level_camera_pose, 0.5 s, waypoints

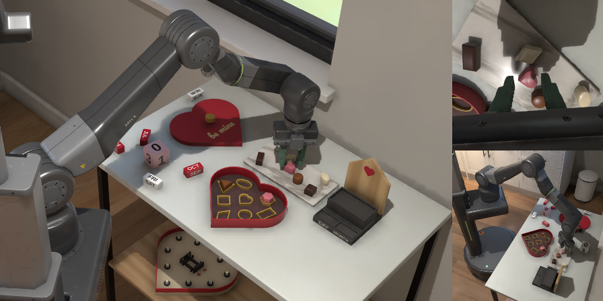R 246 1315 1487, 0 100 0, 100 0 7, 37. Base. Camera 1360, 4 65 76, 100 -6 0
R561829622500600500600500507037 B500500500

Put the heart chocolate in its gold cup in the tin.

R562832622500600500600500507024
